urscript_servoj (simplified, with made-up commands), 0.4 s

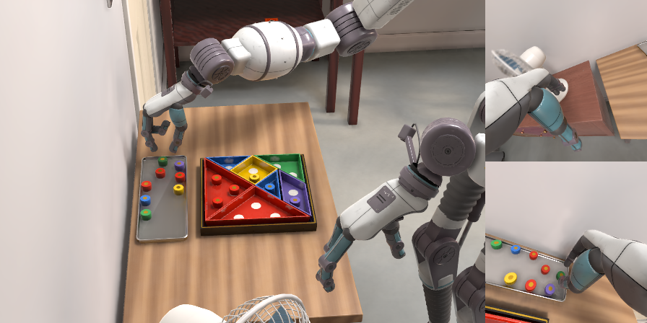R joints 23 34 -14 93 15 -66 48, 717 -393 62, 11 12 -99, 88 -47 4, 13, tips 22 34 153, 23 82 155, 8 54 93. L joints 34 61 -32 123 41 -75 45, 591 317 247, 0 0 -100, -100 0 0, 119, tips 21 13 152, 30 -130 154, 6 -130 154. Torso joints 568. Base. Camera 1117 1041 1132, -31 -73 -61, -91 40 -1
right: servoj([0.3994, 0.5882, -0.2516, 1.6286, 0.2666, -1.1515, 0.8327])
right: rq_move(226)
right: set_thumb([0.022, 0.034, 0.153])
right: set_index([0.023, 0.082, 0.155])
right: set_middle([0.008, 0.054, 0.093])
left: servoj([0.5875, 1.0648, -0.5597, 2.1411, 0.7170, -1.3159, 0.7922])
left: rq_move(0)
left: set_thumb([0.021, 0.013, 0.152])
left: set_index([0.030, -0.130, 0.154])
left: set_middle([0.006, -0.130, 0.154])
set_torso([0.568])
set_base([0.000, 0.000, 0.0000])

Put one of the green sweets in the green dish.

right: servoj([0.3986, 0.5784, -0.2552, 1.6032, 0.2449, -1.1256, 0.8361])
right: rq_move(227)
right: set_thumb([0.021, 0.034, 0.153])
right: set_index([0.022, 0.082, 0.155])
right: set_middle([0.008, 0.054, 0.092])
left: servoj([0.5875, 1.0649, -0.5594, 2.1410, 0.7179, -1.3154, 0.7922])
set_base([0.000, 0.000, 0.0001])
